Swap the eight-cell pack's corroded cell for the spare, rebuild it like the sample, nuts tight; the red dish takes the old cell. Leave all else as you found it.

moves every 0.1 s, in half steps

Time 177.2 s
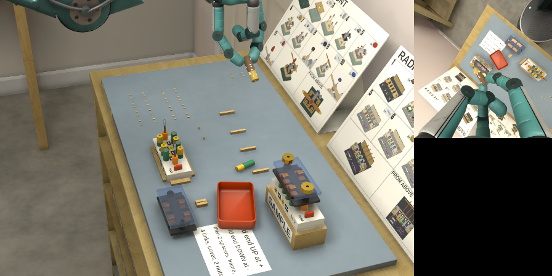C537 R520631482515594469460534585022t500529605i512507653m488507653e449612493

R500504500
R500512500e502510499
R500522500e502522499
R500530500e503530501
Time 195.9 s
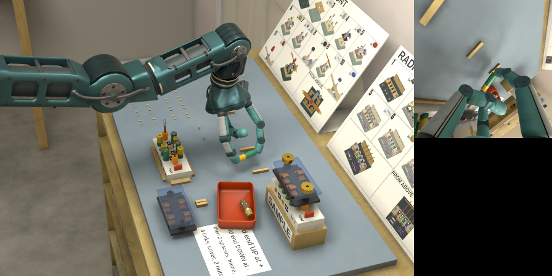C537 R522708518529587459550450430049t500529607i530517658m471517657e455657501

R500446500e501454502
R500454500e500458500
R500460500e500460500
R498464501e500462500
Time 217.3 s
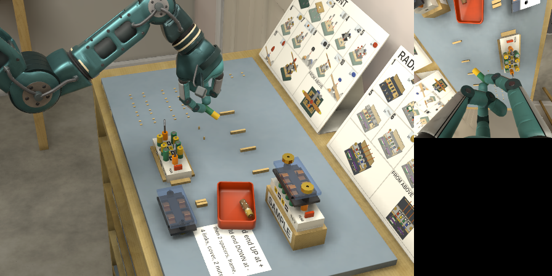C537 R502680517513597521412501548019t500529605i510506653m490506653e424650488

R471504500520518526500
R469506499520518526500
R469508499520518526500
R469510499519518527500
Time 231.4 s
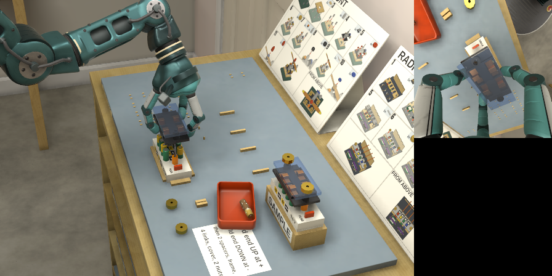C537 R487695521500600499426500568063t500463651i539523653m468518651e421640495

hold
hold
hold
hold
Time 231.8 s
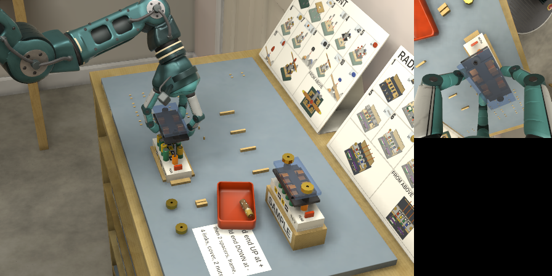C537 R487696522500600500426500567063t500463651i539523653m468518651e421640496

R500500500501502502500
R500502500499502503500
R499504498
R499504498
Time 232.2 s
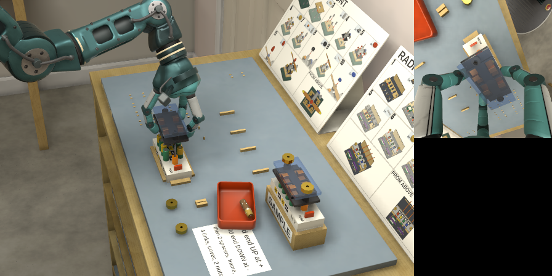C537 R487697522499600499427499568063t500463651i539523653m468518651e421639496

R497506499499500503500
R498506501
R500506500
R500506500
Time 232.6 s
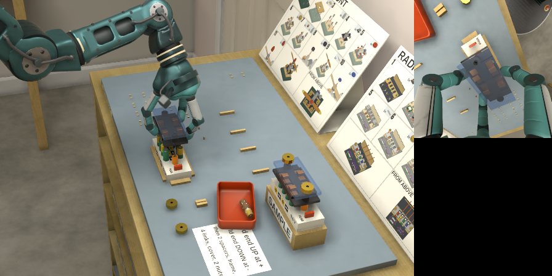C537 R487698522497600499427499568063t500463651i539523653m468518651e422639496

R500506500
R500504500
R500502500
R500502500
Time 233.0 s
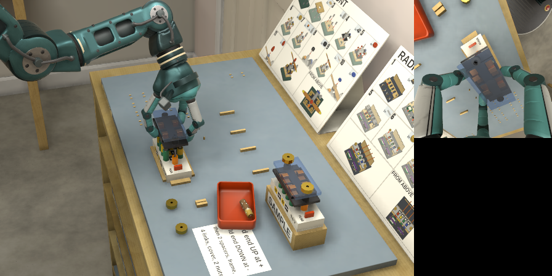C537 R487699522497600499427499568063t500463651i539523653m468518651e422639496

hold
hold
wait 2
R500500500
R500504500
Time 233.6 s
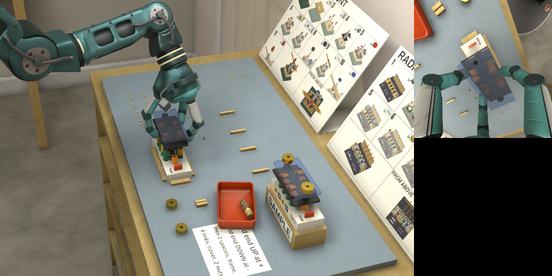C537 R487700522497600499427499568063t500463651i539523653m468518651e422639496

R500508500
R500510500
R500510500
R500508500
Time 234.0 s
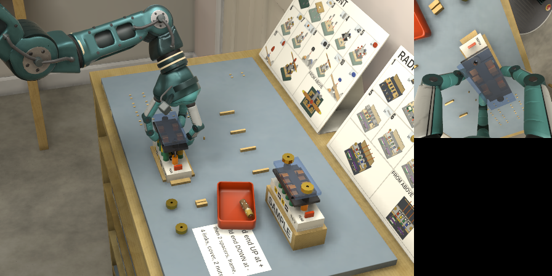C537 R487702522497600499427499568063t500463651i539523653m468518651e422639496

R500508500
R499510498
R499510498
R500508500
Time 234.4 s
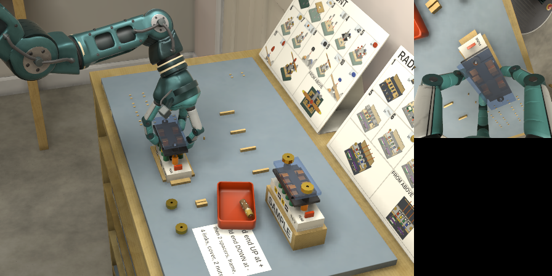C537 R487704522497600499427499568063t500463651i539523653m468518651e422639496

R500508500
R500508500
R500510500
R500508500
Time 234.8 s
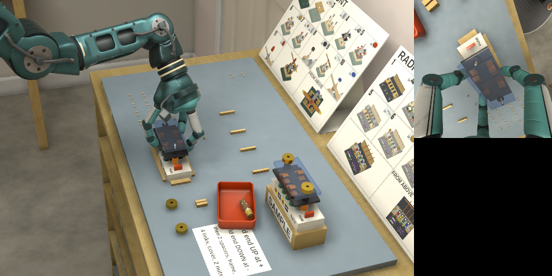C537 R487706522497600499427499568063t500463651i539523653m468518651e422638497

R500508500
hold
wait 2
Rt500504499i485491496m507496498
Rt500497500i493496498m499500500
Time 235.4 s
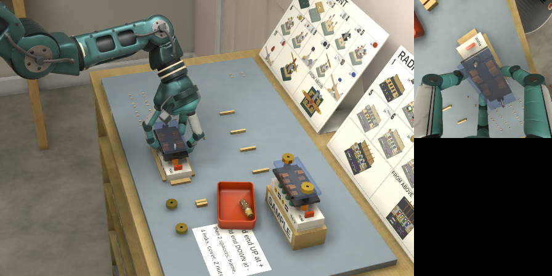C537 R487707522498600499427499568063t500463651i539523653m468518651e423638497

Rt500489501i502501500m490506501
Rt500487501i505503500m488507501
R500498500t500488501i505503500m488507501
R500496500t500495500m494504500
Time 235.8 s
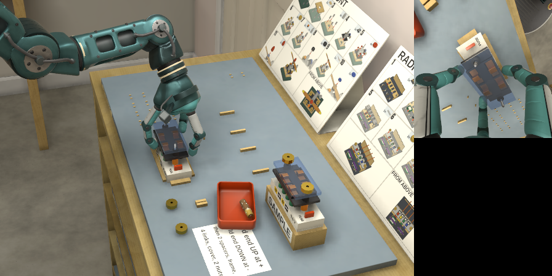C537 R487707522498600499427499568083t500450652i543525652m457525652e423638497

R500488500t500499500m498501500
R498482501
R500476500
R499472498
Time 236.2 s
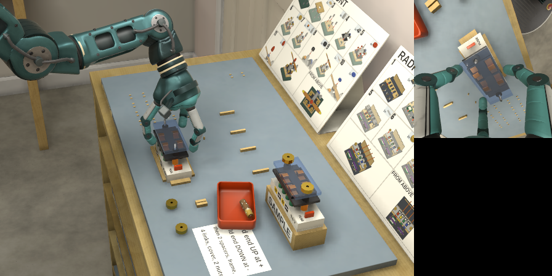C537 R487703522498600499427499568087t500449652i545526652m455526652e422639496

R499470498
R500474500
R500486500
hold
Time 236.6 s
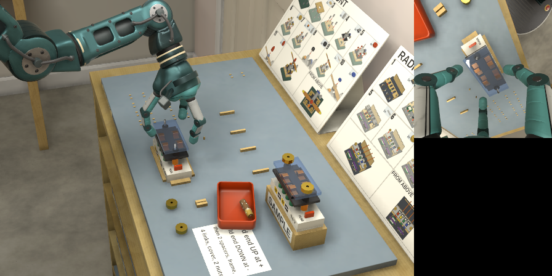C537 R487698522498600499427499568087t500449652i545526652m455526652e422639496

R500500500
hold
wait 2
R499496498501496502500t500506500i495497500m505497500
R499492494502492504500t500511500i490494500m510494500
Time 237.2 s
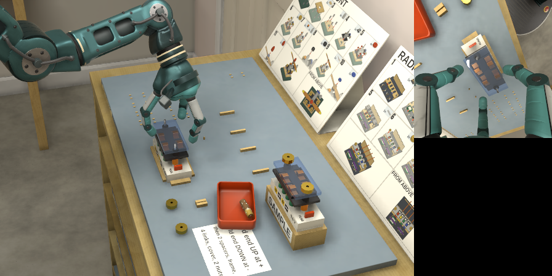C537 R487698522497600499426498567084t500450652i544525652m456525652e422639496

R501488482503486503500t500512500i490494500m510494500
R501484469504480505500t500512500i490494500m510494500
R500484447505474506500t500512500i490494500m510494500
R499488430505470506500t500512500i490494500m510494500
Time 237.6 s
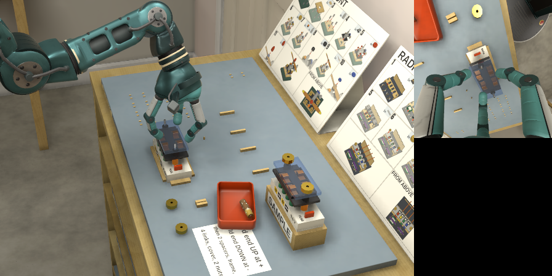C537 R487695513493600502416493554051t500468652i530517652m470517652e420642490

R496498414503470503500t500501500i498499500m502499500
R498508407502470499500t500506498i492495497m508495497
R498524407503470497500t500503500i496498500m504498500
R496538414502470495500t500504499i496498499m504498499
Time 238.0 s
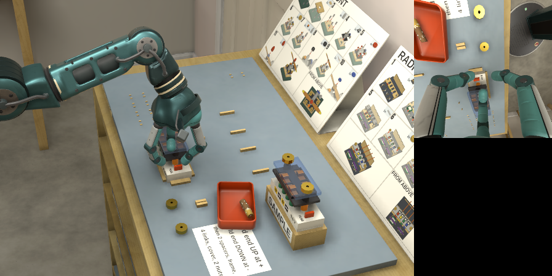C537 R486698494493600502406493533037t500474652i523513652m477513652e413648479

R497548429499472492500t500507498i492495497m508495497
R498552446498476490500t500499500i500500501m500500501
R498548466499484492500t500502500i496498499m504498499
R498538481499490494500t500496502i504502502m496502502
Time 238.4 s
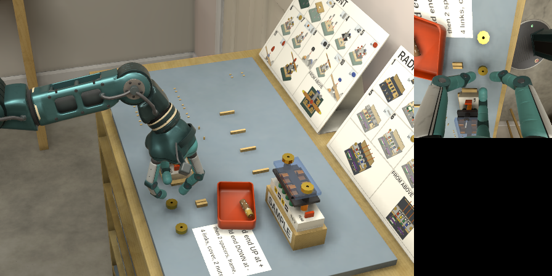C537 R486708483498600501402498518030t500476651i520511651m480511651e405651472

R499522494498494496500
Rt500498501
R500500500499500498500
hold
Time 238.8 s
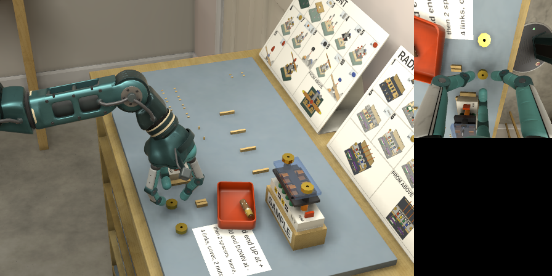C537 R486710483500600500401500516036t500474652i523513652m477513652e404652472

hold
R500502500t500501500i499499500m501499500
R500506500t500503499i497498499m503498499
R502510499t500501500i499499500m501499500
